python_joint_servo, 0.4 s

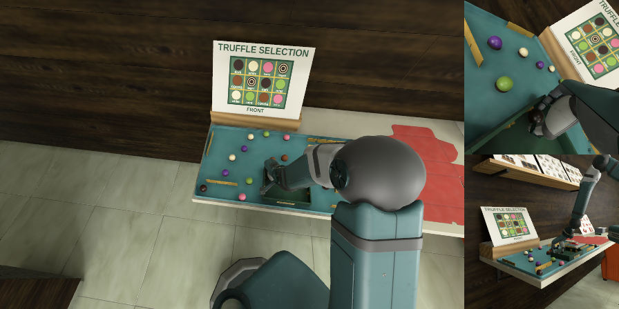R joints -58 42 120 -21 -12, 325 436 32, 12 -5 -99, 38 92 0, 20, tips 15 22 125, 15 70 125, 6 44 67. Torso joints 710. Base. Head 55 58. Camera -20 229 797, 30 43 -85, 82 -57 0
arm.servo_j([-1.009, 0.741, 2.103, -0.360, -0.210])
arm.gripper.move(0.020)
arm.move_thumb(0.015, 0.022, 0.125)
arm.move_index(0.015, 0.070, 0.125)
arm.move_middle(0.006, 0.044, 0.067)
torso.move(0.710)
base.move(0.000, 0.000, 0.000)
head.move(0.959, 1.014)

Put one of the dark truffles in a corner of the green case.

arm.servo_j([-1.003, 0.755, 2.178, -0.574, -0.131])
arm.move_index(0.015, 0.071, 0.126)
arm.move_middle(0.006, 0.043, 0.069)
head.move(0.957, 1.014)
